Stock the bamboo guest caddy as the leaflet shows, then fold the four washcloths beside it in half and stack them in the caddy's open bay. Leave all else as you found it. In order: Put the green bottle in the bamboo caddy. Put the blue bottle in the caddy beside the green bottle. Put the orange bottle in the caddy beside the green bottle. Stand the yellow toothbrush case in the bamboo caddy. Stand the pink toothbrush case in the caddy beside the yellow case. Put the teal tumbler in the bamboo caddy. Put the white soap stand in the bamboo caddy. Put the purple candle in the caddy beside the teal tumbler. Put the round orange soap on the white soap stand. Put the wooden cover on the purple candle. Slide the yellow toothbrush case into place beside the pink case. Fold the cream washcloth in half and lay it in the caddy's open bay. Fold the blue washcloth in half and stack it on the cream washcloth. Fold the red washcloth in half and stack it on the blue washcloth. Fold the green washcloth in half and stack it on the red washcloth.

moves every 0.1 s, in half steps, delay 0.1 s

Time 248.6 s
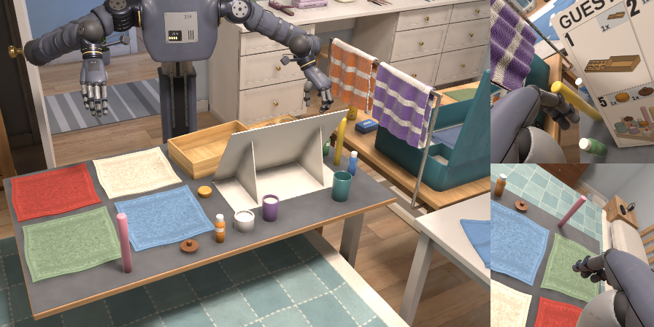C532 R397676616500600500523500403096t515488623i521606624m504606625r487607622l472604602e329660680 L571701670500600500424500565048t515485624i523422625m506421625r490460566l478461560e573676762

L543544503500490500500
L531534503500492498500
L521522502500494498500
L510510500
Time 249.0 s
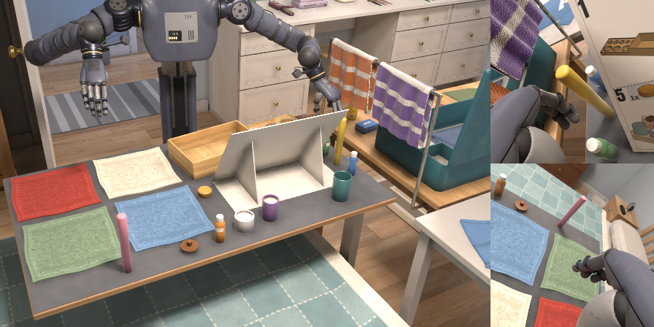C532 R397676616500600500523500403096t515488623i521606624m504606625r487607622l472604602e329660680 L581711671500600500419500559049t515485624i523422625m506421625r490460566l478461560e571679765

L502504500
hold
hold
hold
L500506500
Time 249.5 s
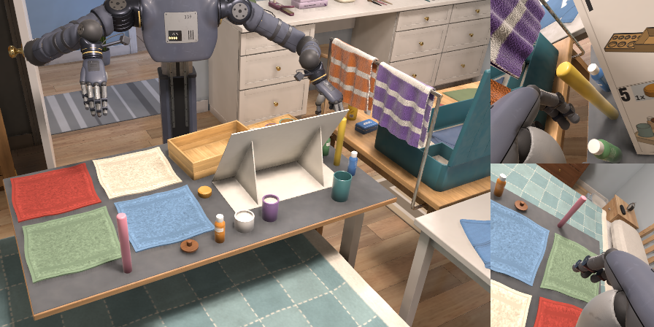C532 R397676616500600500523500403096t515488623i521606624m504606625r487607622l472604602e329660680 L582712671500600500419500558049t515485624i523422625m506421625r490460566l478461560e571680765

L502514500
L504524497
L506530497
L504534497
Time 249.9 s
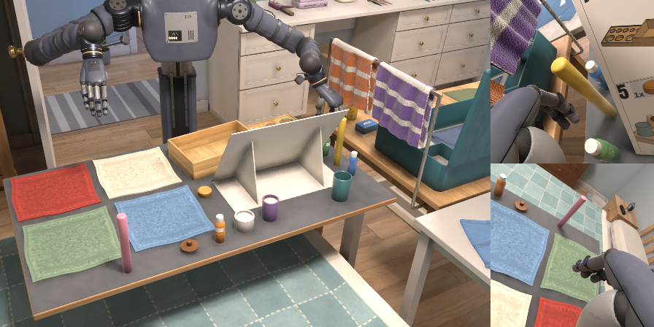C532 R397676616500600500523500403096t515488623i521606624m504606625r487607622l472604602e329660680 L583716671500600500419500558049t515485624i523422625m506421625r490460566l478461560e570681765

L504534497
L502534500
L500534500
L500526500
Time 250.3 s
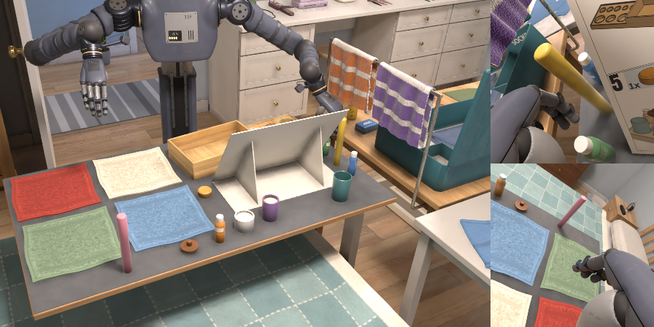C532 R397676616500600500523500403096t515488623i521606624m504606625r487607622l472604602e329660680 L584724671500600500419500558049t515485624i523422625m506421625r490460566l478461560e569684766

L500514500
hold
hold
L498500500
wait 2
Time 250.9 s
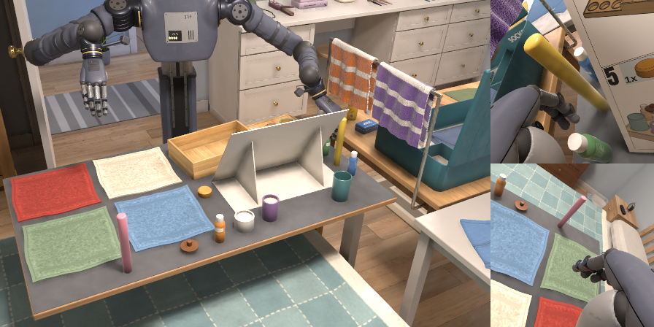C532 R397676616500600500523500403096t515488623i521606624m504606625r487607622l472604602e329660680 L583727670500600500419500558049t515485624i523422625m506421625r490460566l478461560e568685766

hold
Lt500494500i500505500m500505500
hold
Li500505500m500505500
Lt500496500i500505500m500505500
